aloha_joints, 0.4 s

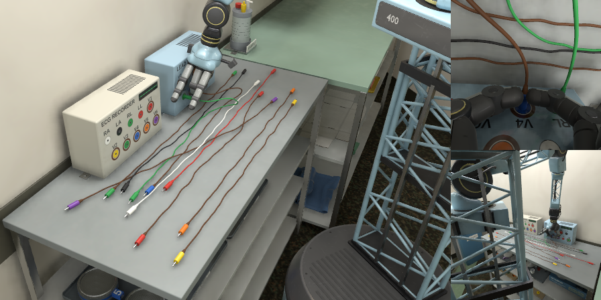R joints 71 66 14 100 -33 8 -74, 430 -564 48, 20 -6 -98, 75 65 11, 2, tips 0 -15 158, 30 122 159, 0 10 160, -30 127 155. Torso joints 755. Base. Camera 1052 678 790, -42 -70 -57, -87 49 4
[1.248, 1.147, 0.253, 1.752, -0.577, 0.136, -1.296, 0.02, 0.000, -0.015, 0.158, 0.030, 0.122, 0.159, 0.000, 0.010, 0.160, -0.030, 0.127, 0.155, 0.755, 0.000, 0.000, 0.000]

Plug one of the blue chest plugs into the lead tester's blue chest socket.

[1.257, 1.147, 0.270, 1.735, -0.576, 0.165, -1.301, 0.00, 0.000, -0.009, 0.155, 0.030, 0.123, 0.158, 0.000, 0.000, 0.155, -0.030, 0.129, 0.153, 0.755, 0.000, 0.000, 0.000]
